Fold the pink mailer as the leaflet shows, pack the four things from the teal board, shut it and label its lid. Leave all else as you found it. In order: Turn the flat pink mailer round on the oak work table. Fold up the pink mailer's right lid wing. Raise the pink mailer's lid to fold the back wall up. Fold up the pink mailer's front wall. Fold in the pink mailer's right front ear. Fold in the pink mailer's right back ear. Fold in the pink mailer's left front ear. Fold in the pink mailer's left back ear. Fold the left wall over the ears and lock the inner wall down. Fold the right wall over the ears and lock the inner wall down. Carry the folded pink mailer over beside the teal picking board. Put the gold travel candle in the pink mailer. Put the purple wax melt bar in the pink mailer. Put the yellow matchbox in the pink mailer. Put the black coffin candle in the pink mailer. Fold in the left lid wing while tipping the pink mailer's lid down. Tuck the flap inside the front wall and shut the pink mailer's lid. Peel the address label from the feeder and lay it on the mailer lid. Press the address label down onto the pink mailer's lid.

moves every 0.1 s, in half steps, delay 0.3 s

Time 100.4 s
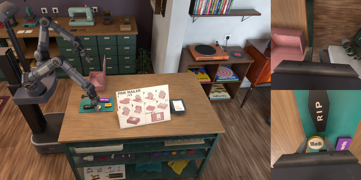C541 R421811538517599501494500600057e353706563 L382776672537593502494500600024e299672674

R434446589e436440556
R426458600e430446559
R422466601e430452557
R425470603e427460555
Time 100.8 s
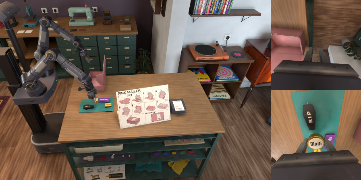C541 R414795548518598501493500600057e344694568 L382776672537593502494500600024e299672674

R434474609e434472556
R446480615e440486559
R463486622e454502566
R484492624e471516567
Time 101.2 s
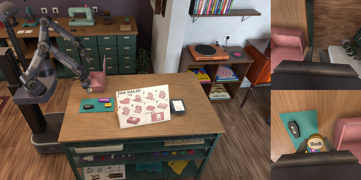C541 R398788570518598501494500600057e328683580 L382776672537593502494500600024e299672674

R512496622e495530566
R538498617e515544562
R565500601e539560551
R580508586e557570540
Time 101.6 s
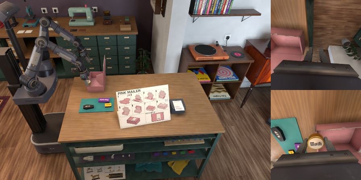C541 R392785597517598501494501600057e317683594 L382776672537593502494500600024e299673674

R577538568e566578532
R561572551e562582526
R533588524e547568519
R511586506e531550512
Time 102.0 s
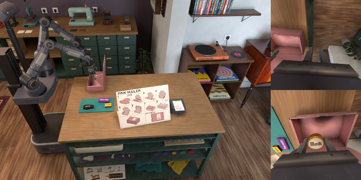C541 R407787618517599500494501600057e324695606 L382776672537593502494500600024e299673674

R501572496e522536508
R499554496e515528505
R497536496
R497518496502500500508
